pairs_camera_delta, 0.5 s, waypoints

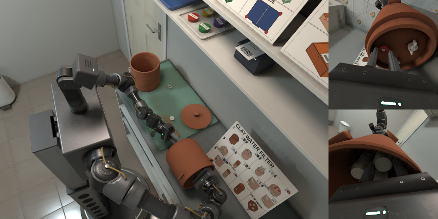R 146 277 1237, -49 -67 56, 55 -73 -40, 51. L 84 186 1314, 71 57 -43, -12 69 71, 29. Base. Camera 1317, 1 -58 -81

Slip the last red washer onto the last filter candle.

R: position x=-1 y=-1 z=+0 rotation rx=+0.3 ry=-0.2 rz=+0.1 grip=-10 | L: position x=+4 y=+6 z=-6 rotation rx=-0.1 ry=+0.1 rz=-0.1 grip=-5 | base forward=+0 left=+0 turn_left=+0.0
